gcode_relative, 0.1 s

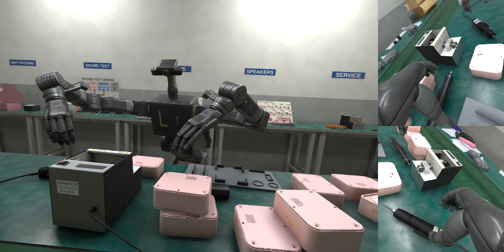R 705 -132 136, -14 15 -98, 67 74 2, 62, tips 15 9 125, 21 85 125, 4 85 126, -13 86 121, -27 88 109. L 621 285 134, -2 -18 -98, -82 57 -8, 96, tips 15 22 118, 21 -115 119, 4 -116 120, -13 -116 117, -29 -113 96. Base. Camera 1165 436 303, -94 -29 -17, -30 95 5

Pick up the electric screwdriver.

T1 G91 G1 X-0.6 Y-0.3 Z-16.2 A0.7 B1.6 C-0.2 S61.4
